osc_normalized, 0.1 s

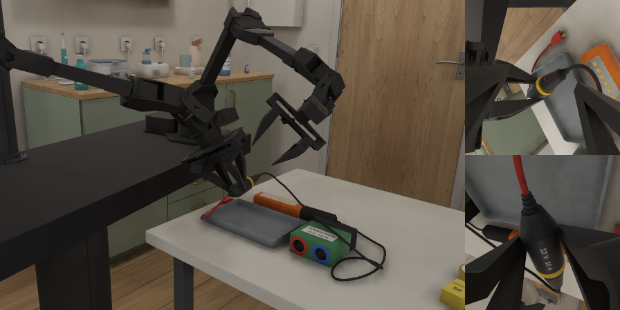R 410 73 65, 50 28 -82, -86 11 -49, 27. L 425 164 118, -51 -49 -71, 71 23 -67, 57. Camera 783 -650 371, -45 84 -28, 88 48 3

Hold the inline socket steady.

[-0.018, 0.005, 0.001, -0.024, -0.020, 0.073, 0.50, -0.014, -0.026, -0.024, -0.033, 0.007, -0.050, -0.73]
